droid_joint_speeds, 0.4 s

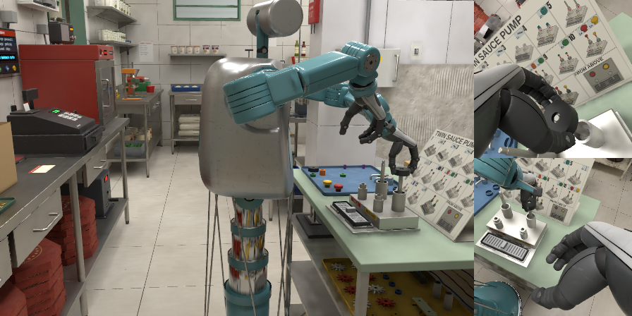R joints 97 107 -73 134 -62 78 -145, 258 -323 334, -35 43 -83, 94 13 -33, 40, tips 15 19 125, 21 74 125, 4 74 125. L joints 85 -14 -93 73 46 -95 104, 476 -121 185, 2 -2 -100, -95 -30 -1, 43, tips 15 -16 124, 24 -74 126, 6 -75 125. Torso joints 400. Base. Camera -53 -1414 529, 1 97 -23, 100 -1 0

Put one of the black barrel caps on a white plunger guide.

[0.00, 0.00, 0.00, 0.00, 0.00, 0.00, 0.00, 0.58, 0.000, 0.000, 0.000, 0.000, 0.000, 0.000, 0.000, 0.000, 0.000, -0.04, 0.00, -0.03, -0.02, -0.03, 0.03, 0.01, 0.70, 0.000, 0.000, 0.000, 0.000, 0.000, 0.000, 0.000, 0.000, 0.000, 0.000, 0.000, 0.000, 0.000]
